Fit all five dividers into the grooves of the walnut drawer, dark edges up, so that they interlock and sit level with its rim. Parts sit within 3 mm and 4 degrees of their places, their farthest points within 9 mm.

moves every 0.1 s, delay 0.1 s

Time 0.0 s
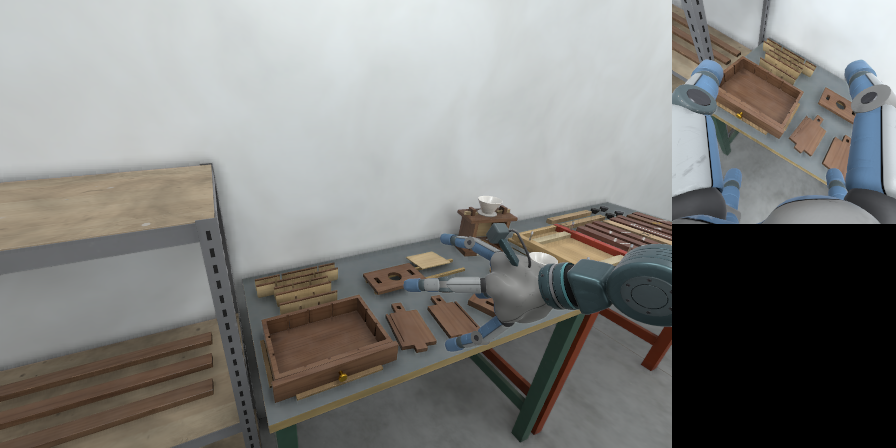C525 R553585358448555566585538536160t500407658i593500658m500593658r407500658e566558259 E477525

hold
B500500497
B502500490
B504500479
B505500468
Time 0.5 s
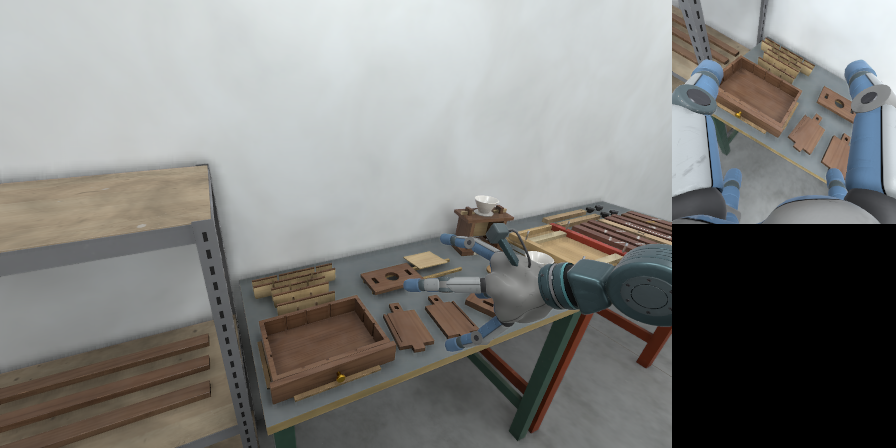C525 R553585358448555566585538536160t500407658i593500658m500593658r407500658e566558259 E477525

B506500459
R501500499 B508500451
B510499443
B511499437
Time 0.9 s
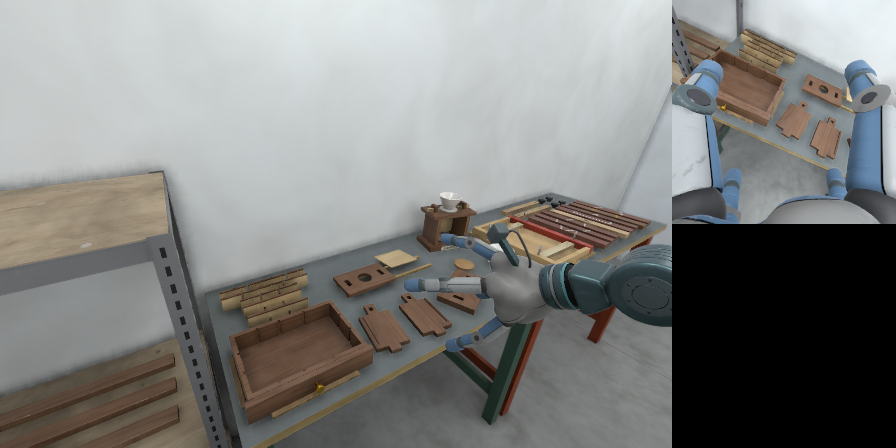C525 R553585358448555566585538536160t500407658i593500658m500593658r407500658e566558259 E477525

B511499432
B512499428
B513499424
R500500501 B513499423
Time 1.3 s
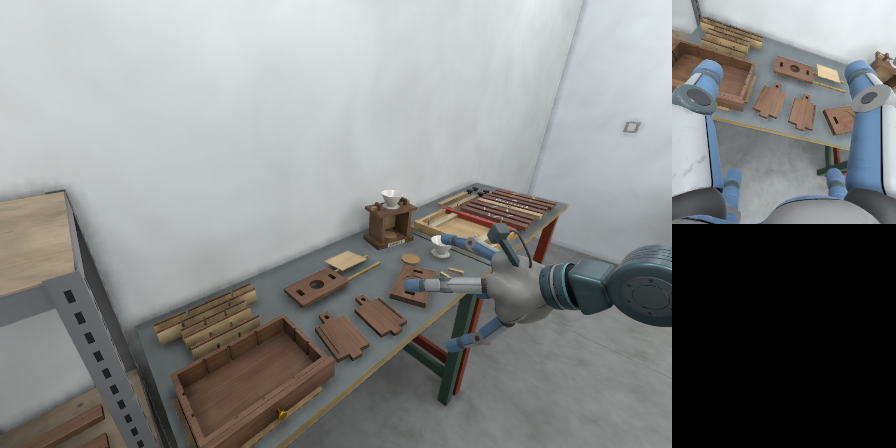C525 R553585358448555566585538536160t500407658i593500658m500593658r407500658e566558259 E477525

B513499422
B513499423
B512499426
B512499430
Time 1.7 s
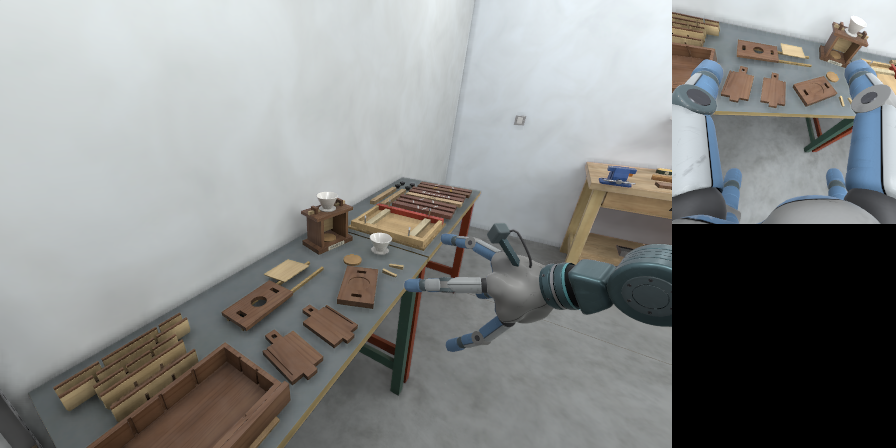C525 R553585358448555565585538536160t500407658i593500658m500593658r407500658e566558259 E477525

B511499435
B510499441
B509499448
B507499456
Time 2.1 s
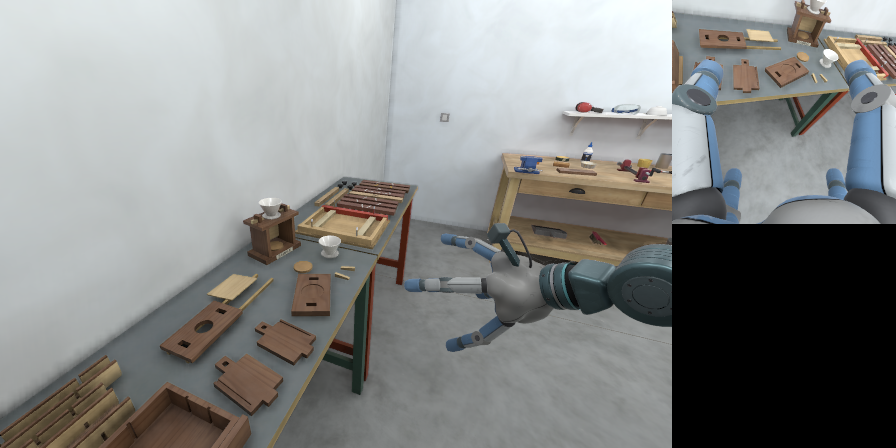C525 R553585358448555565585538536160t500407658i593500658m500593658r407500658e566558259 E477525

B505499465
B504499475
B503500484
R499500501
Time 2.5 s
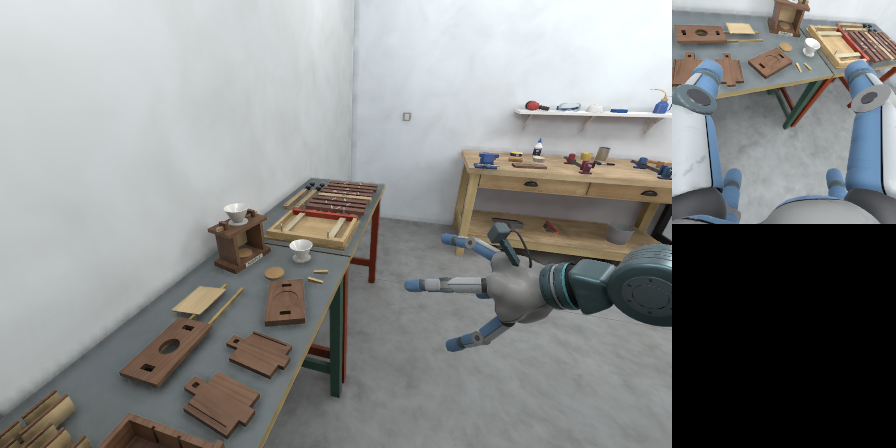C525 R553585358448555566585538536160t500407658i593500658m500593658r407500658e566558259 E477525

R499500500 B501500504
B503500514
B505500524
R499500501 B507500533
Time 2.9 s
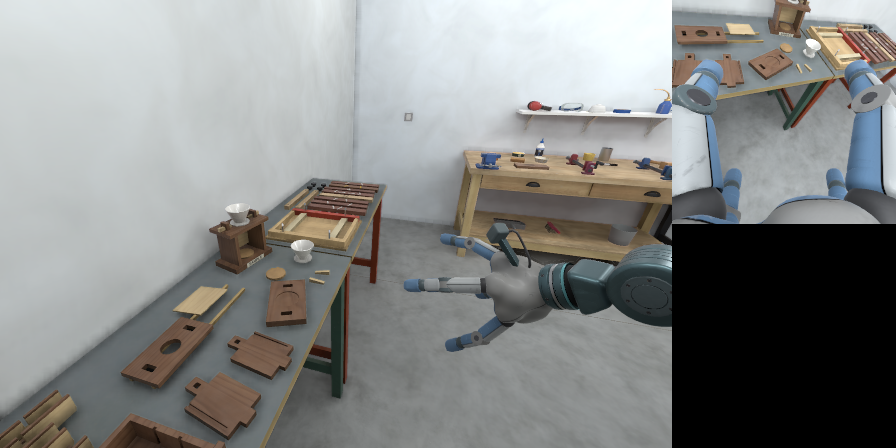C525 R553585358448555566585538536160t500407658i593500658m500593658r407500658e566558258 E477525

B509500542
B511500550
B513500557
R499500500 B514500563
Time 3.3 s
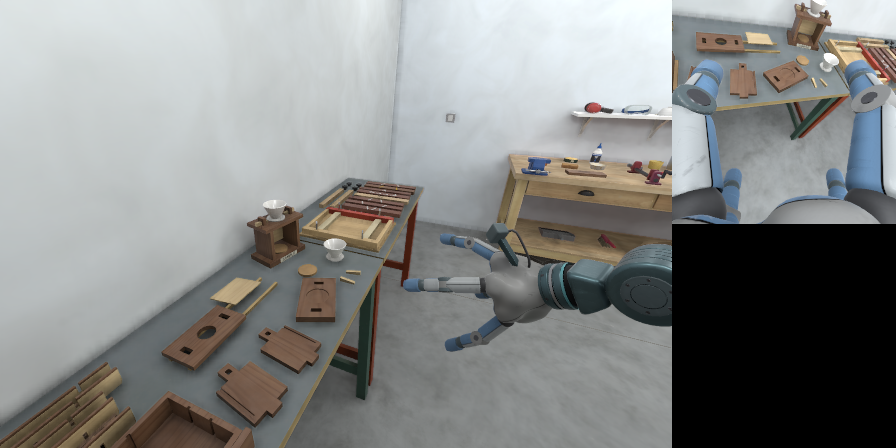C525 R553585358448555566585538536160t500407658i593500658m500593658r407500658e566558257 E477525

B515501569
B516501574
B518501577
B518501580
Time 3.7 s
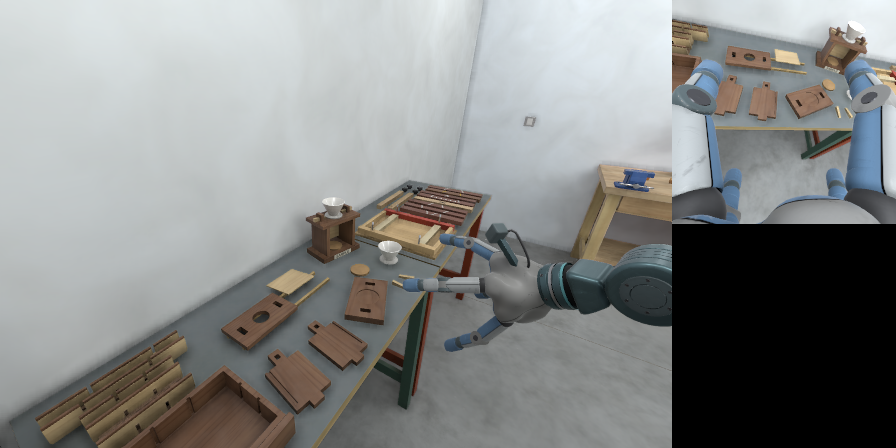C525 R553585358448555565585538536160t500407658i593500658m500593658r407500658e566558257 E477525

B518501582
B518501582
B518501581
B518501579
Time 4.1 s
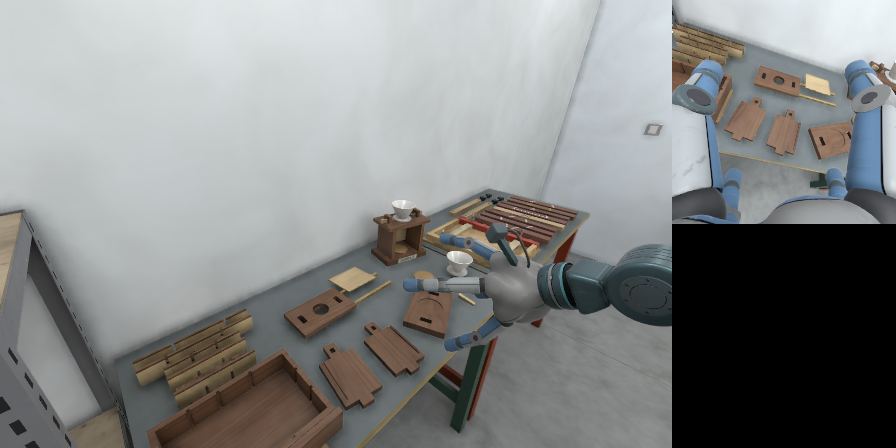C525 R553585358448555565585538536160t500407658i593500658m500593658r407500658e566558257 E477525

B517501576
B516501571
B515501566
B513501559
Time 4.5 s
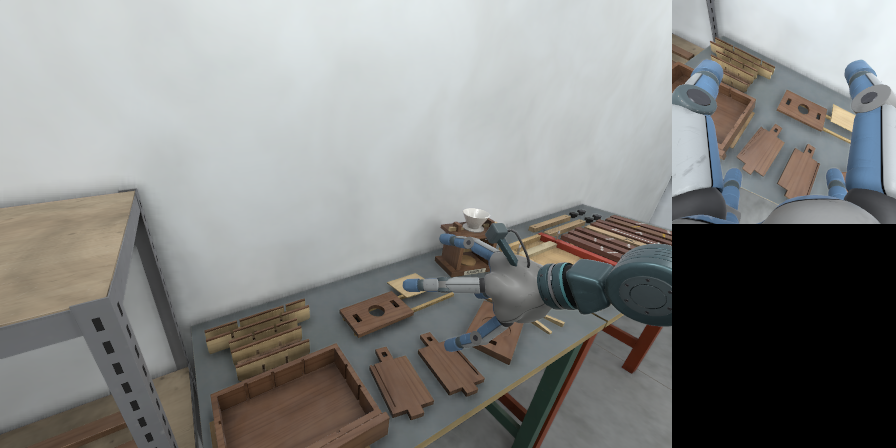C525 R553585358448555565585538536160t500407658i593500658m500593658r407500658e566558257 E477525

B511501551
B510501542
B508501534
B506500525
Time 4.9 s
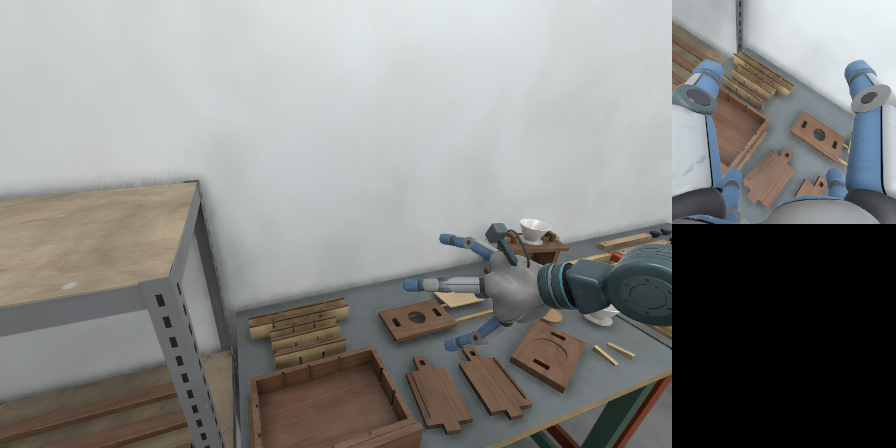C525 R553585358448555565585538536160t500407658i593500658m500593658r407500658e566558258 E477525

R501500499 B504500515
hold
R501500500
hold
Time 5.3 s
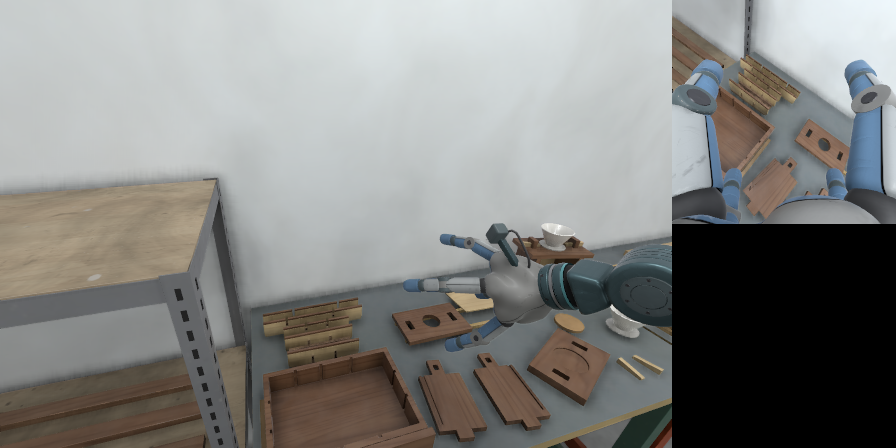C525 R553585358448555565585538536160t500407658i593500658m500593658r407500658e566558259 E477525

hold
hold
hold
R500498500
R500492500e500492500
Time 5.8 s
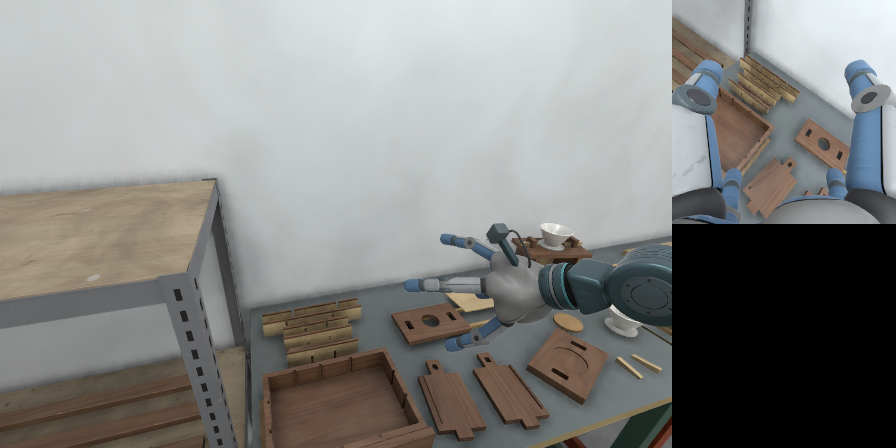C525 R553585358448555566585538536160t500407658i593500658m500593658r407500658e566558259 E477525

R500484500e500483500
R500477500e500478500
R500475500e501478501
R500476500e501479501
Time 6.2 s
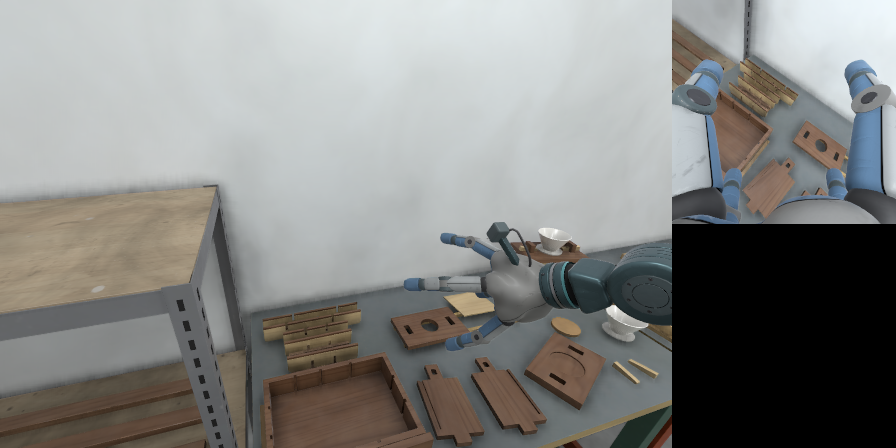C525 R553585358448555566585538536160t500407658i593500658m500593658r407500658e566558259 E477525

R500480500e500480500
R499487500e499482498
hold
R500500500
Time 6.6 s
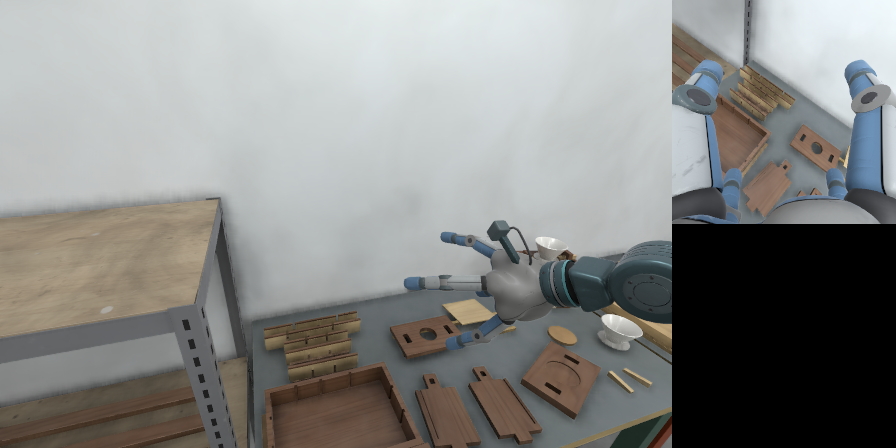C525 R553585358448555565585538536160t500407658i593500658m500593658r407500658e566558259 E477525

hold
hold
hold
E498507
E492530
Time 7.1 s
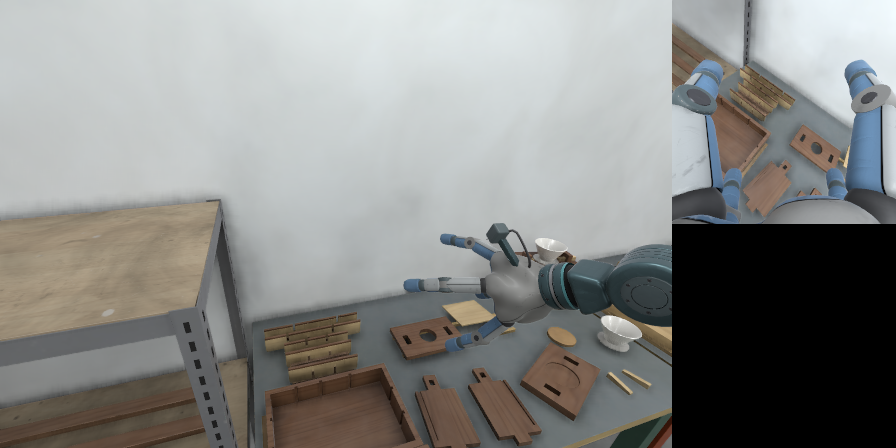C525 R553585358448555566585538536160t500407658i593500658m500593658r407500658e566558259 E477525

E485561
E478586
E476594
E480580
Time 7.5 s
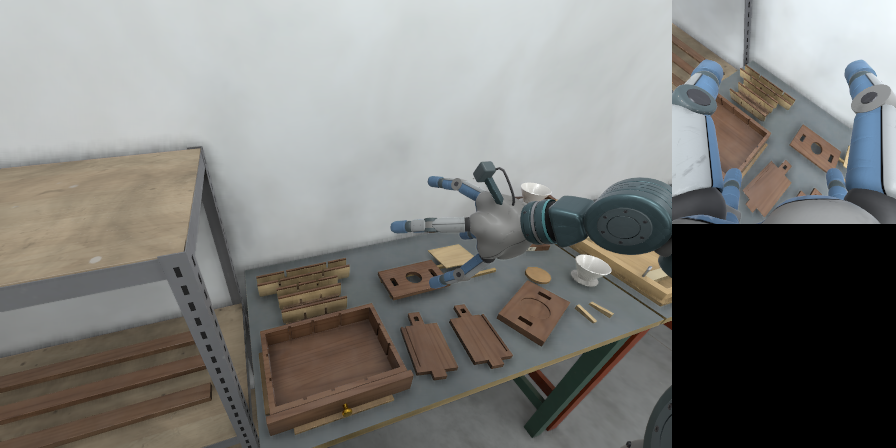C538 R546580362444555563583538541160t500407658i593500658m500593658r407500658e564553263 E474538

E487551
hold
hold
hold
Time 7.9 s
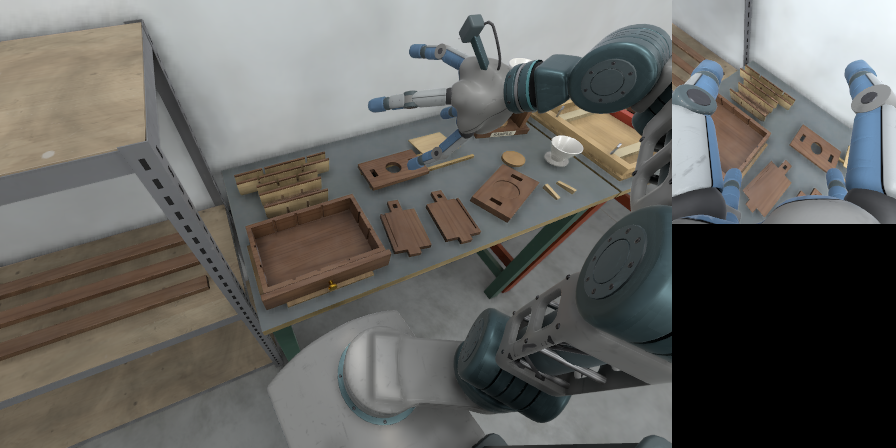C553 R536575367440555559580538547160t500407658i593500658m500593658r407500658e561548271 E470554

hold
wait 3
Ri506500497r494500497
Ri517500491r483500491
Ri519500490r481500490
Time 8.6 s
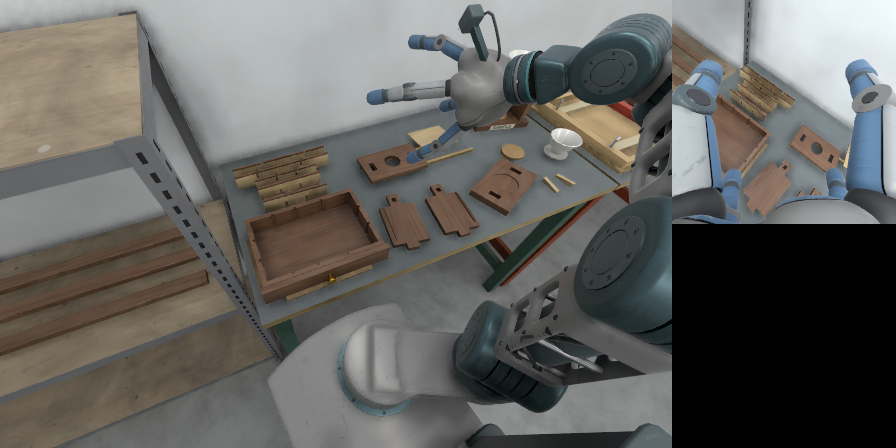C554 R536574368440555558580538547160t500407658i595500657m500593658r405500657e561547271 E470554

Ri521500487r479500487
Ri517500488r483500488
Ri513500490r487500490
hold
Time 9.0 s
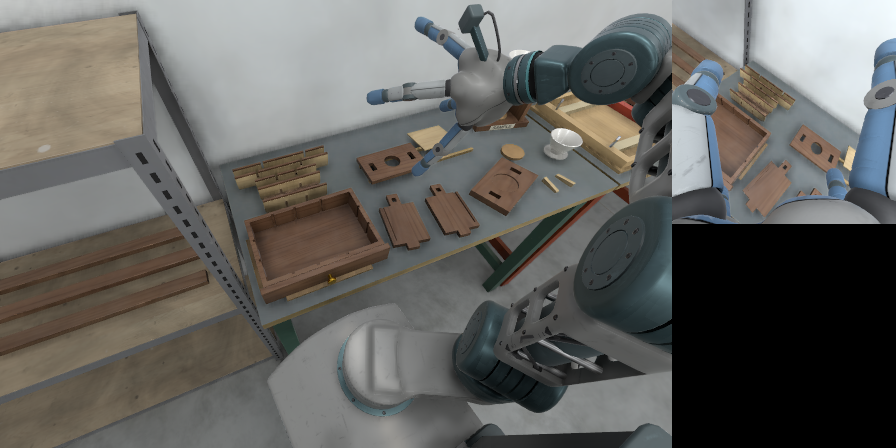C554 R536574368440555558580538547160t500407658i618500643m500593658r382500643e561547271 E470554

hold
R500501502t500507500m500493500
R500502505500499499500t500512500m500488500
R500506512501497496500t500511500
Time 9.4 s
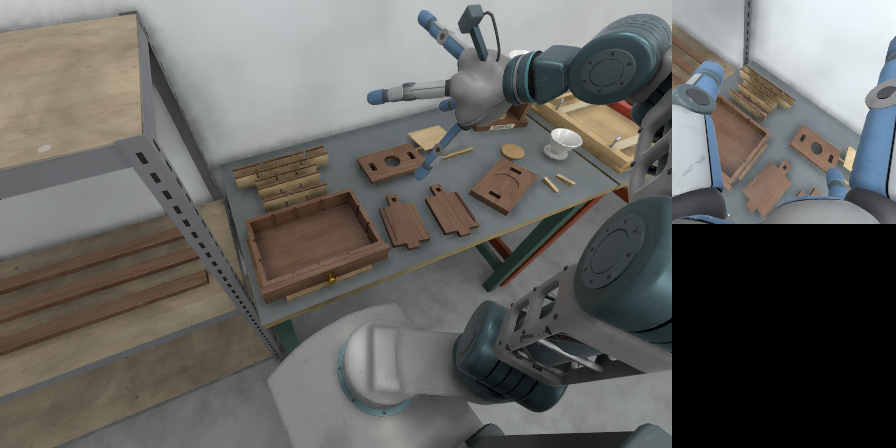C554 R536575368440555558580537547160t500410658i624500638m500590658r376500638e561547271 E470554

R500511520502495493500t500511499m500489499
R498518531502491490500t500511500m500489500
R496524540502488487500t500511500m500489500
R491531548502486484500t500512500m500488500
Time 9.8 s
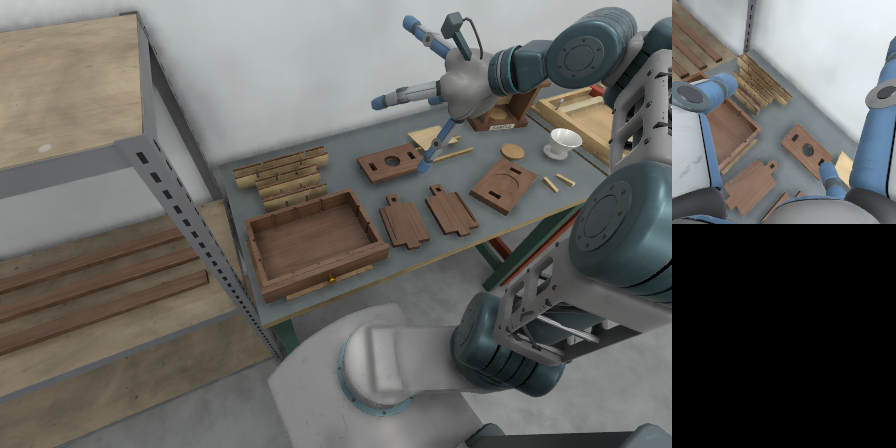C554 R535581378441560553578527557132t500425658i624500638m500576658r376500638e564547280 E470554

R486535550503484483500t500511500m500489500
R480538548503482482500t500511500m500489500
R476540546502480482500t500512500m500489500
R471542542502479482500t500512500m500489500
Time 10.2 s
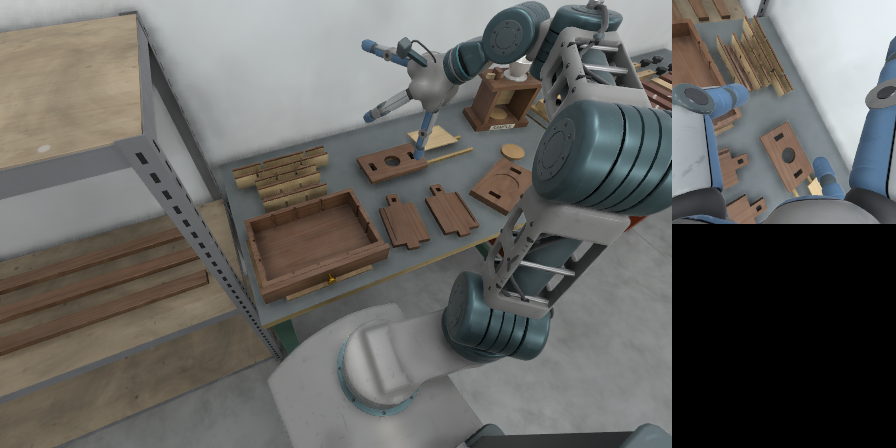C554 R528597398445573541564506576106t500439658i624500638m500563658r376500638e566549304 E470554

R467543539501479483500t500512500m500488500
R463543532501477484500t500512500m500488500e481518555
R460544528500476484500t500512500m500488500
R457544523500476484500t500512500m500488500
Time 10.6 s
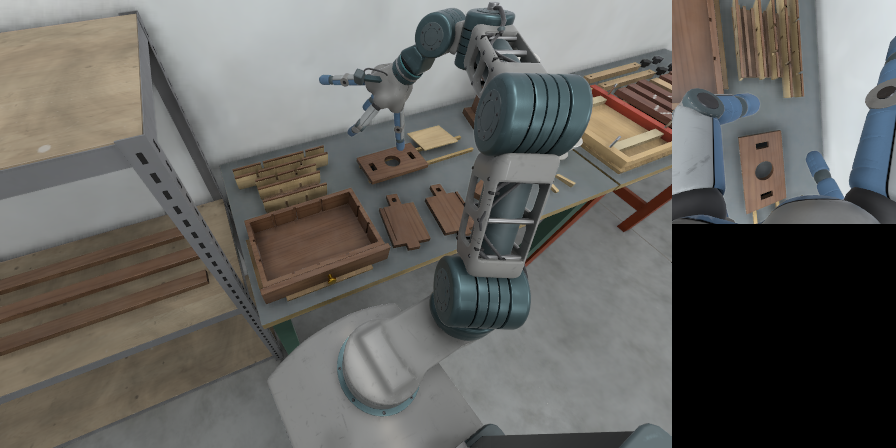C554 R514616413454585524535493594078t500454658i624500638m500550658r376500638e560555329 E470554

R453544519499475485500t500513500m500487500
R451544512498474486500t500513500m500487500
R452543507498474487500t500513500m500487500
R455539502498475488500t500513500m500487500e459527532
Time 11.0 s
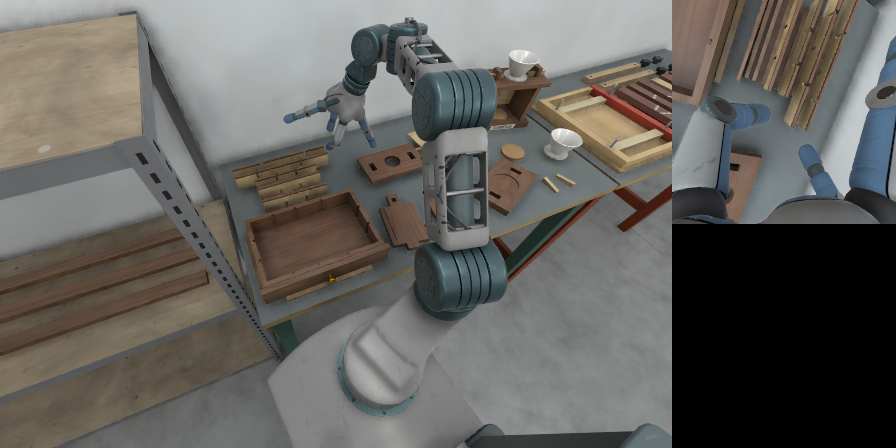C554 R495635419467594506495492600048t500469658i624500638m500536658r376500638e544565350 E470554

R460533498497478490500t500513500m500487500e462526527
R469525496497484492500t500506500m500487500
R479518496498489495500t500506499m500488499
R488510497500493497500t500505498m500494497
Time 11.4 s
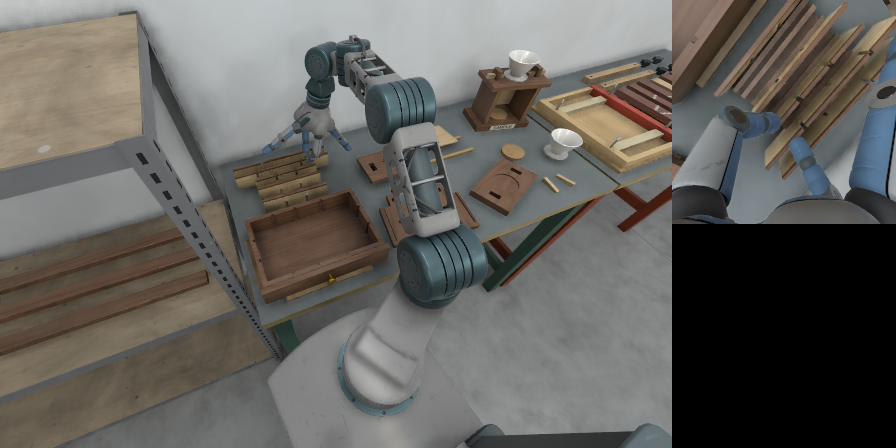C554 R480648418480598494465499594021t500482658i624500638m500521658r376500638e528575362 E470554

R495504499500497499500t500503500m500496500
Rt500502499m500496498
R500500500500500500500t500499501m500499501
Rt500502499m500497499
Rt500499501m500500501
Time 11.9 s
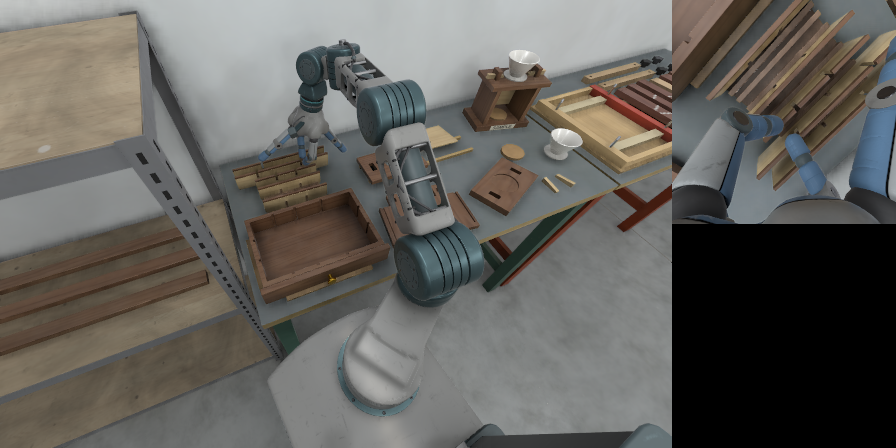C554 R478650418482598492461500592010t500486657i624500638m500515656r376500638e525577364 E470554

hold
R499504500m500501501
R499509500
R499517501
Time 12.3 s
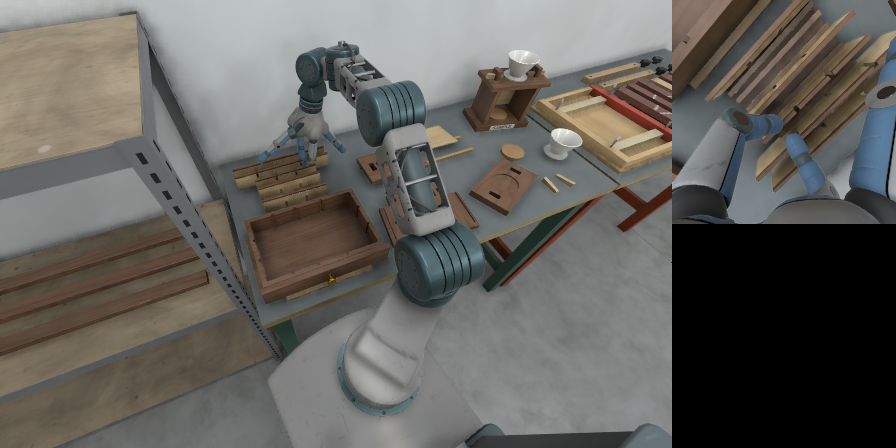C554 R477651418482598492461500592011t500485658i624500638m500515657r376500638e525578364 E470554

R499523501
R499520500
R500512500
R500505500
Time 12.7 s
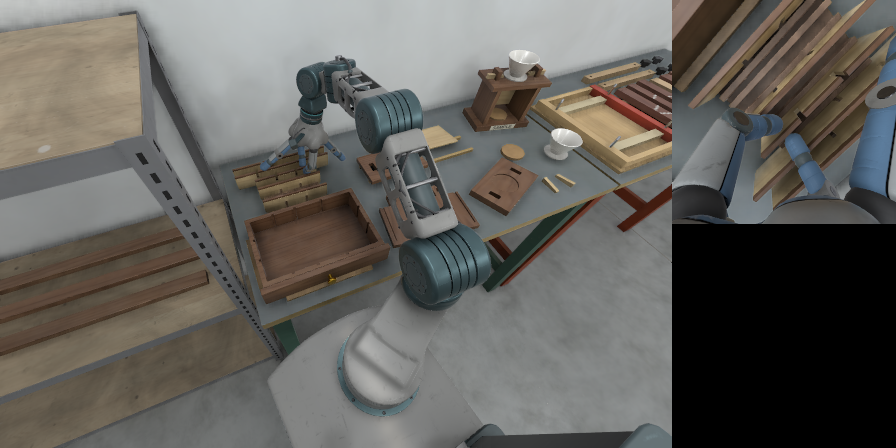C554 R477660418482598492461500592011t500485658i624500638m500515657r376500638e525582364 E470554

hold
hold
hold
Rt500505500m500495500
hold
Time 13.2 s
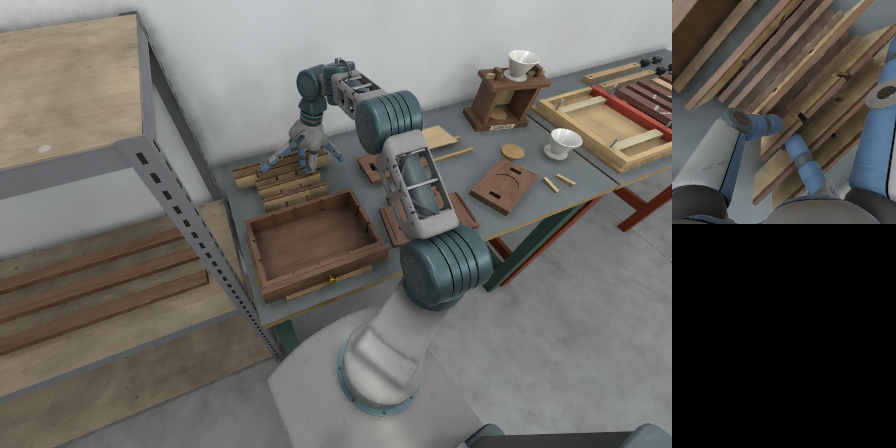C554 R477660418482598492461500592011t500485658i624500638m500515657r376500638e524582364 E470554

Rt500506500m500495500
Rt500506500m500495500
Rt500506497m500491495
Rt500517488i497500503m500473481r503500503
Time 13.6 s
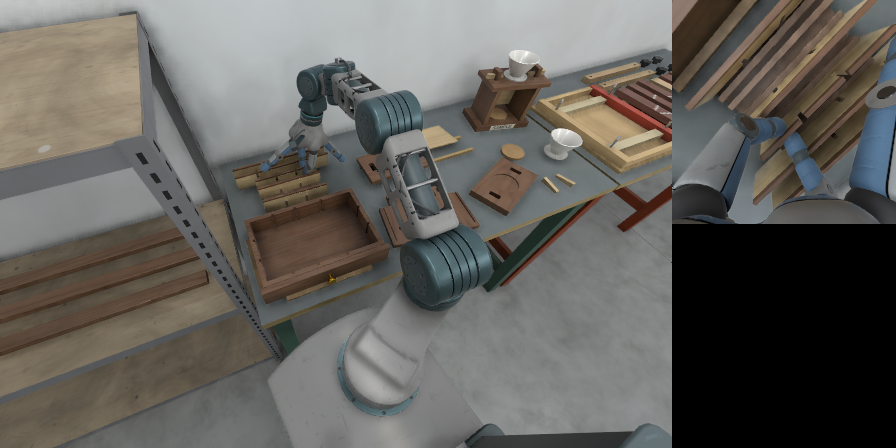C554 R477660418482598493461500592002t500490659i624500638m500512659r376500638e525582364 E470554

Rt500526479i494500505m500460465r506500505
Rt500529477i493500506m500458461r507500506
R500499500i493500506m500459463r507500506
R500497500t500528479i493500505r507500505
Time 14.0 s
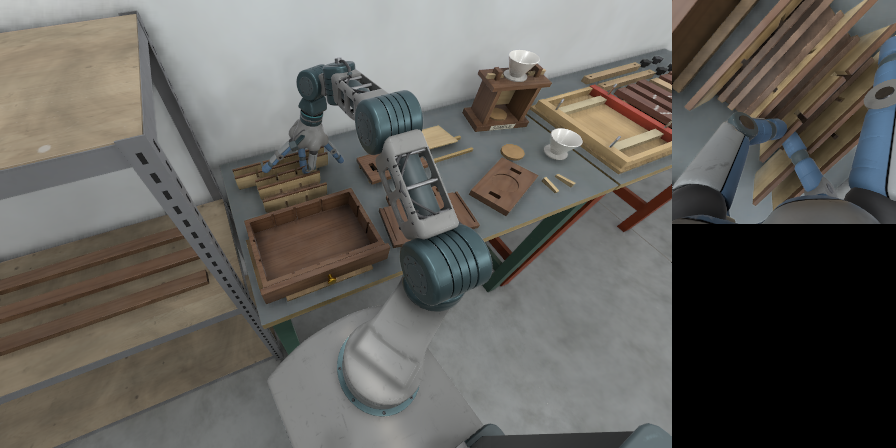C554 R477660418482598493461500592000t500492656i618500643m500509657r382500643e525582364 E470554

R500488500i493500505r507500505
R500475500i493500505r507500505
R500463499i493500505r507500505
R500456499i493500505r507500505
